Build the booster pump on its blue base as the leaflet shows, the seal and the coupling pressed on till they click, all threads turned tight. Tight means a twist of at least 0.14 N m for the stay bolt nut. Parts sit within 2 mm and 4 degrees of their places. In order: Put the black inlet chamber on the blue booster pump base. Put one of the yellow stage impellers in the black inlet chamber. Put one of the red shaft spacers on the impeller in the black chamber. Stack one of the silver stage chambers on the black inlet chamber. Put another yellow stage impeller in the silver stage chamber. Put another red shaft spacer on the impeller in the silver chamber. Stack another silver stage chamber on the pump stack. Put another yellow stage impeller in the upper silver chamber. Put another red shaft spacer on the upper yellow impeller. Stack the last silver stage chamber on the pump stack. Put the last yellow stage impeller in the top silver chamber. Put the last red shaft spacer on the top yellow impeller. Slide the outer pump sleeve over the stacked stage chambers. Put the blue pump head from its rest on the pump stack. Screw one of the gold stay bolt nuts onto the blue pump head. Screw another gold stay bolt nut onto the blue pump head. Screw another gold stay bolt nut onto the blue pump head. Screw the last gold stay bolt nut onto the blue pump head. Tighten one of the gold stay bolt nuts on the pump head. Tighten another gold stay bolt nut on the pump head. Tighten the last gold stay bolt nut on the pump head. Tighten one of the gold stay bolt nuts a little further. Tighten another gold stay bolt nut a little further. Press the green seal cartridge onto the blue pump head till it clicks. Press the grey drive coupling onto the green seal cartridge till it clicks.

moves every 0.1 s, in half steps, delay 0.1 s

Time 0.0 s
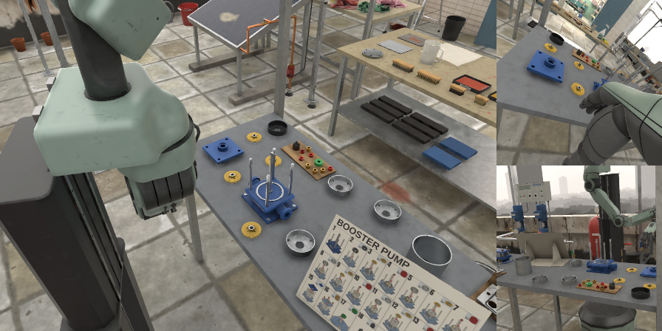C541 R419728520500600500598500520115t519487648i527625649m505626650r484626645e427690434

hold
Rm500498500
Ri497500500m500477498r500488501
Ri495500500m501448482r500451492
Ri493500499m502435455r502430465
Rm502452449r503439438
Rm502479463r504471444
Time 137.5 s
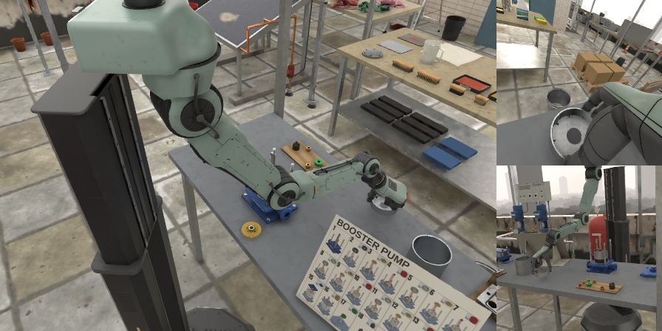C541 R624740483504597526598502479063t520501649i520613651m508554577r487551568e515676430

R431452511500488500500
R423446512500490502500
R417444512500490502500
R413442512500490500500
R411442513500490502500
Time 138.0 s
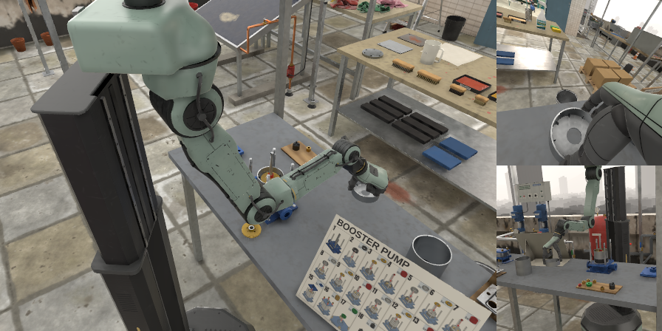C541 R602725486502597526599501489064t520501649i520613651m508554576r487551568e499684424

R411442515500486502500
R411444515500484502500
R413444514500486502500
R413442514500486502500
R411442515500484502500
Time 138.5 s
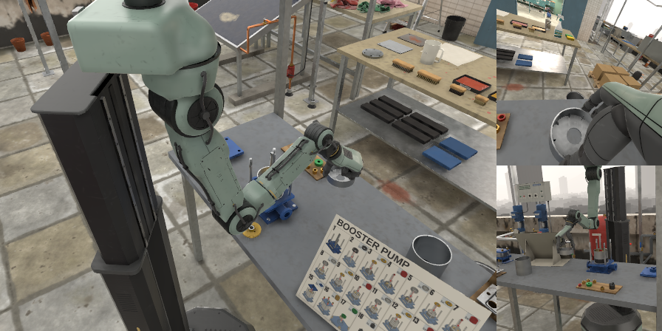C541 R574708490498597526600501503064t520501649i520613651m508554576r487551568e486688419

R411442513498484502500
R413444512498486502500
R413442514500486502500
R411444515500486502500
R409444515500486502500
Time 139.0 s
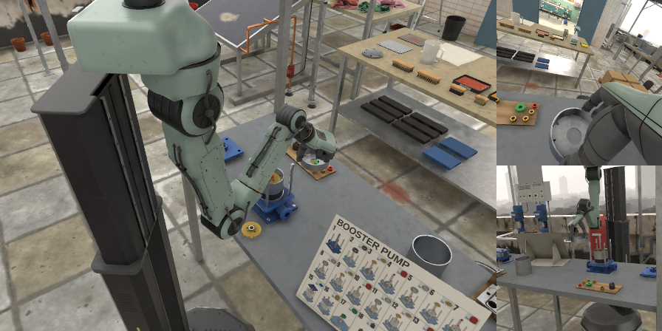C541 R552694493495597525599501515064t520501649i520613651m508554576r487551568e480690417

R409446515500486502500
R409450515498486502500
R407460516498484502500
R403474516500480502500
R421498513500478502500
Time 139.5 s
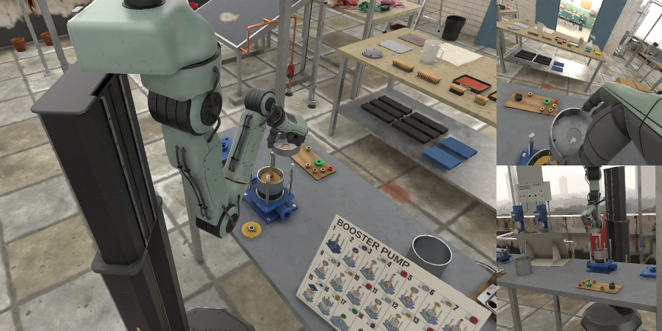C541 R525682497492597524596501529064t520501649i520613651m508554576r487551568e475690418

R457526507500480502500
R484532503500486502500
R497518503
hold
R500498502500500502500
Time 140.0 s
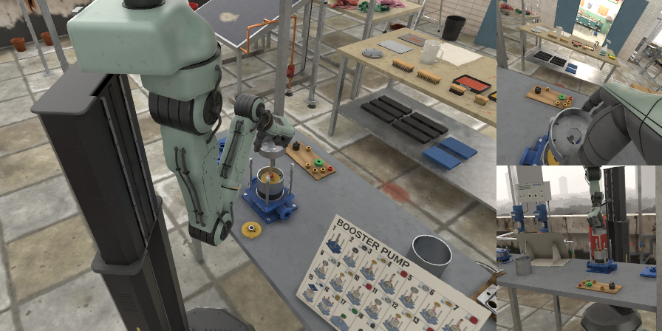C541 R519687498488597523592502539064t520501649i520613651m508554576r487551568e472691412

hold
hold
R502510500
R504524499500502500500
R502544500
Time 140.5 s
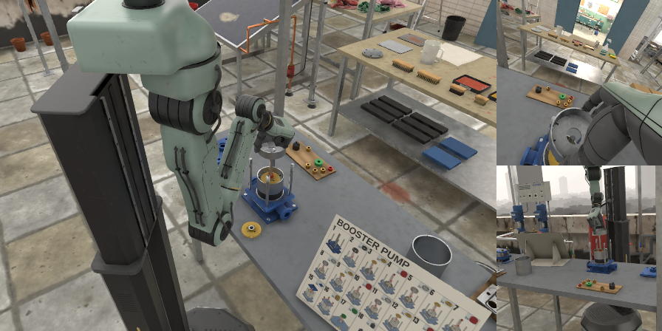C541 R520690498488597523592503539064t520501649i520613651m508554576r487551568e471691411

R500560500500500500500
R500578498
R500584498
R500576498
R500560498
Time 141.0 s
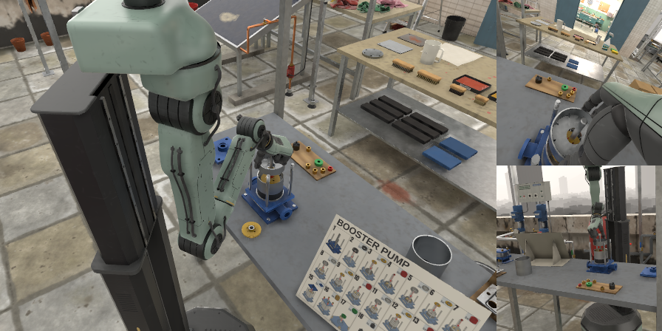C541 R520710498487597522592503539064t520501649i520613651m508554576r487551568e466691399

R500540500
R500526500t501515501i500487502m500500499
Rt500505501i500496501m500500499
R500500498t500499500i500501500m500500501
Rm500500501
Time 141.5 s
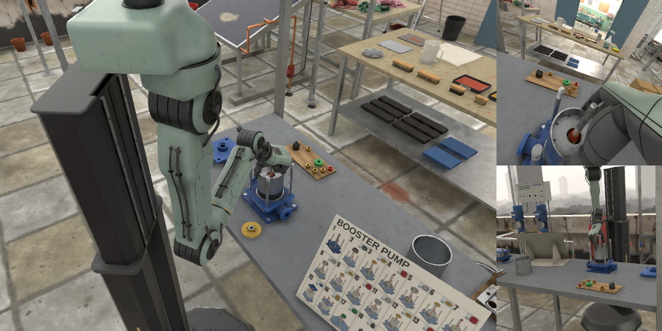C541 R520717498488597523592502539066t520499649i520615651m508554576r487551568e464691396

R500500500t500499500
Ri500500501
Rt500498500i500502500
Rt500493500i500506499m500499503r500499503
Rt500492499i500507498m500498508r500499506
Ri500509497m500498509r500499506
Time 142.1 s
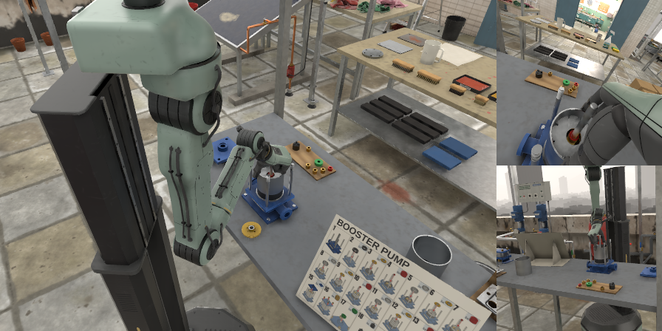C541 R520717498488597523592502539075t520492649i520620650m508553580r487550571e464691397

Ri500504499m500499508r500499507
Ri499500500m500500505r500499506
Ri499500500r500499505
Ri500499500m500501502
Rr500499501
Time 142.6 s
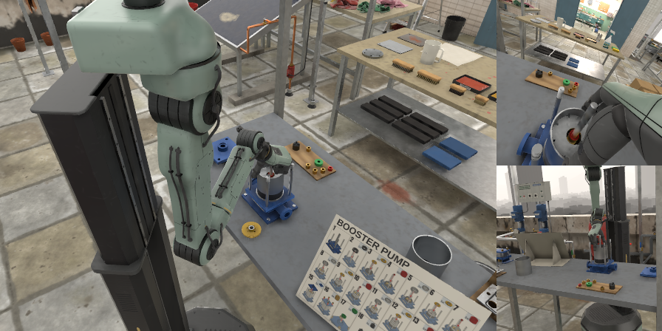C541 R520717498488597523592503539078t520490648i519622649m508552589r487549579e464691397

R500494500
R500468500i500501500
R500438500t500503501i500495501
R500416500500502500500t500507501i500491501
R498404498498506500500t500510500i500489500
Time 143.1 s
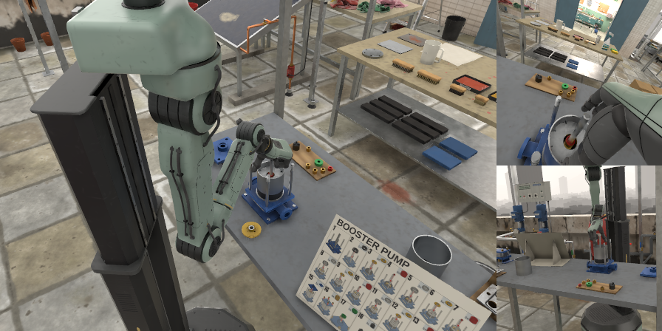C541 R520705498488596523592502538073t520492649i520617650m508553589r487548580e467691401

R493402487498518500500t500511500i500490500
R484416471500528500500t500509499i500490500
R470458447500530500500t500509500i500490497
R462504428500530500500t500508499i500489491
R461540420498528498500t500509494i501490486
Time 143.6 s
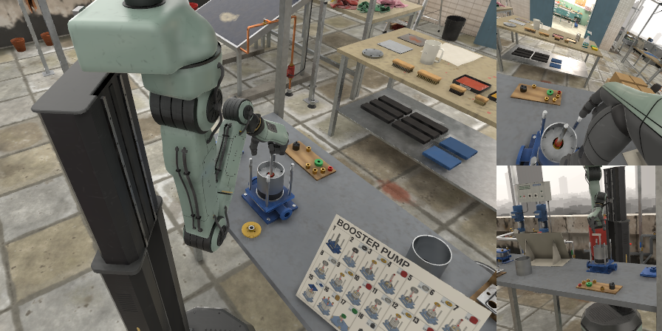C541 R514689487495596526599502515049t520508649i520599647m508553589r487548580e467691402

R463562422498524498500t501511486i502491484
R467572431500520500500t501510483i502491489
R468578437500518500500t502508486i502491495
R471584443498518500500t501508492i500497498
R475588448498518500500t501505497i501497500
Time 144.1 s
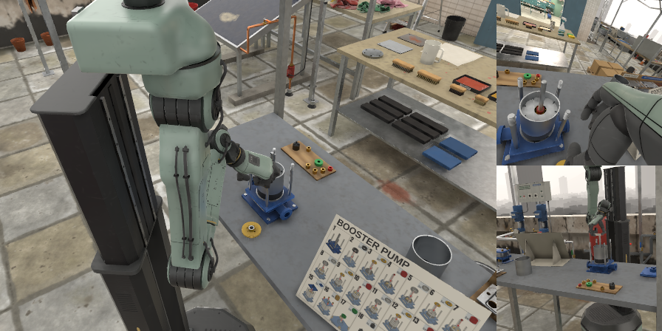C541 R505709468501597526600500494026t522524630i522585631m508553589r487548580e464686371

R476592456500520500500t500502499i500497500
R480596463500520500500
R486600472500520500500t500502500i500498500
R490598482498520500500t500503500
R494580491498516502500t500503499i500497499m500500499r500500499
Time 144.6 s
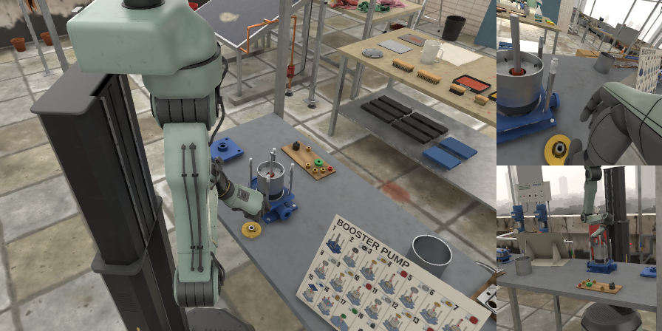C541 R500739459507597525597499474021t522528629i523582631m508553589r487548580e470682362

R497558497500512502500t500501500i500500499m500499500r500501500
R497532497t500501500i500499500r500501500
Rt500502500i500502500m500500501r500500501
R500500500
Rt500501500i500501500
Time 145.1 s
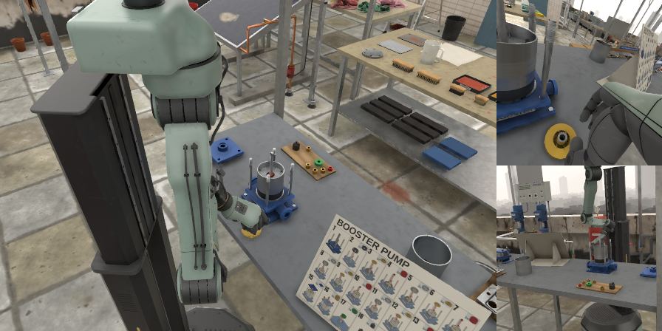C541 R500745458508597525595500470018t522531628i523582630m508553590r487548580e471683364

hold
hold
R505526515
R510552529
R509558525
R505554513
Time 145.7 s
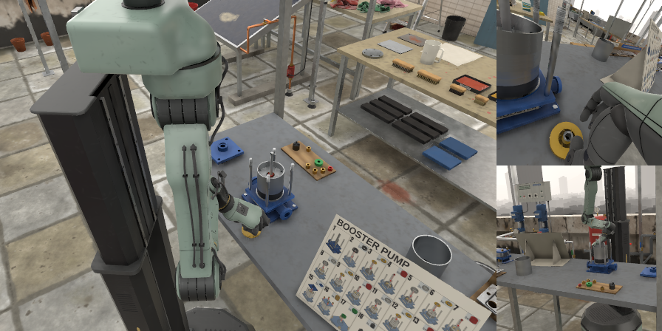C541 R502752462507597525595500470018t522531629i523582630m508553590r487548580e469685369

R501540506500500498500
R500522500
R500508498
hold
R500502500
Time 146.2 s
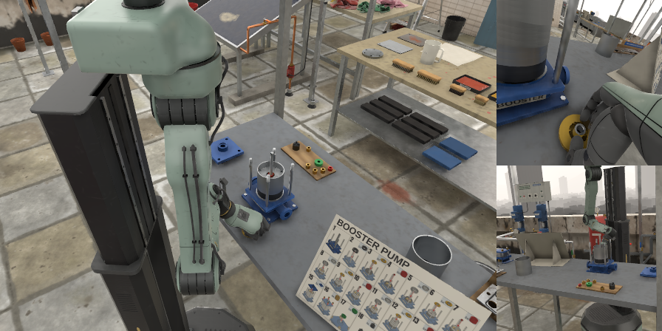C541 R502760463508597525595499470018t523531628i523582630m508553590r487548580e469686371

Rt499501500i500499500
Rt499505500i500495500
hold
Ri501496500
Ri500495500
Rt500501501
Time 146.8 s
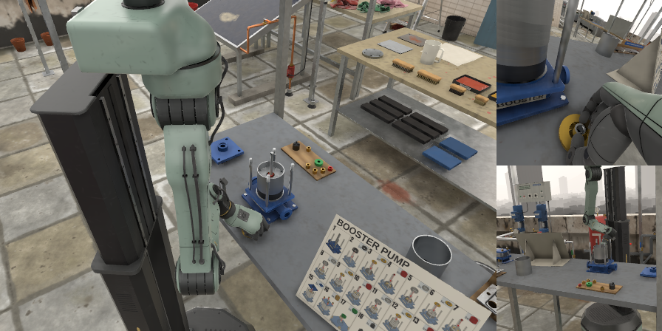C541 R502760464508597525595500470010t522535628i524577630m508553590r487548580e469686371

Rt500502501i500496501
Rt500502500i500498500
Rt500499500i500499500
Rt501503498i501495497m500500498r500500498
Rt501509496i502490495m500499496r500500496
Rt501513495i502488494
Rt500508498i501492497m500500496r500500496
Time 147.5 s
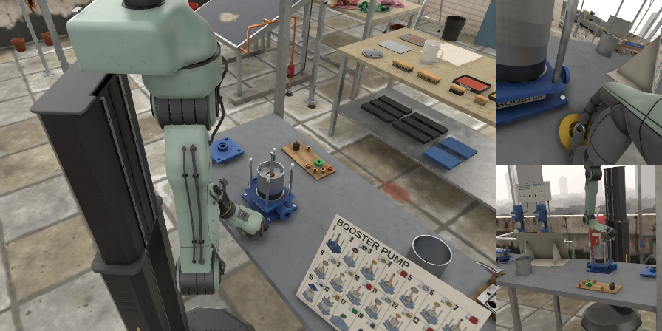C541 R502760463508597524595499470006t523538627i524572630m508552587r487548577e469686371

Rt500503499i501496498m500500496r500500497
Rm500500496r500500497
Rm500500496r500500497
Rm500500496r500501497
R500496500m500500496r500501497
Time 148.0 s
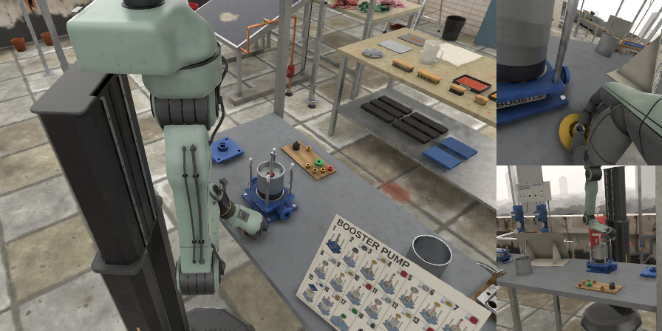C541 R502760463508597524595499470006t522538627i524573630m508552581r487549572e469686371

R500470500m500500496r500501497
R497440505t501505499i501494498m500501497r500501497
R487424523500492500500
R477418544500484500500t501507498i501492498m500502499r500502498
R471416555500480500500t501509497i501492497
